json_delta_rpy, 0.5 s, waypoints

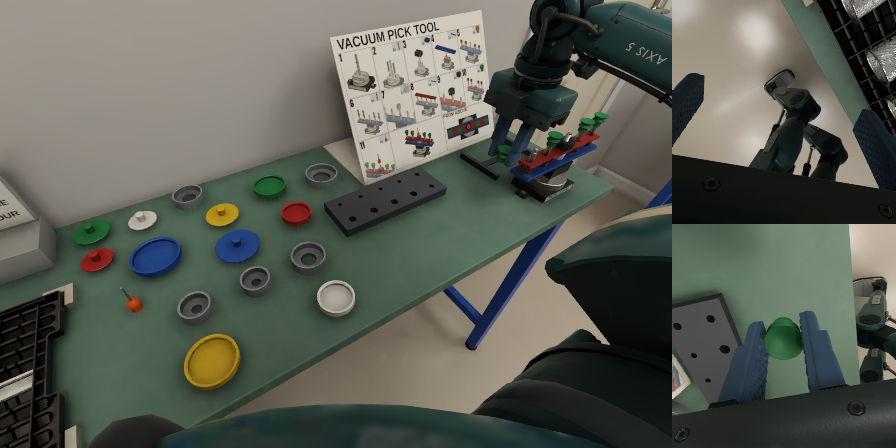R 370 -524 151, 0 0 -100, -100 0 0, 24. L 252 479 217, 1 1 -100, 70 -71 0, 110. Base. Head -30 45. Camera 100 -41 460, 61 -35 -71, -50 -87 0

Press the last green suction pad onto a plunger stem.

{"right": {"position": {"x": -1.0, "y": -95.3, "z": 6.9}, "rotation": {"roll": -0.5, "pitch": 0.2, "yaw": 0.0}, "grip": 0.00}, "left": {"position": {"x": 0.1, "y": 0.0, "z": 0.0}}, "base": {"forward": 0.0, "left": -0.1, "turn_left": 0.0}, "head": {"pan": 0.1, "tilt": 0.0}}
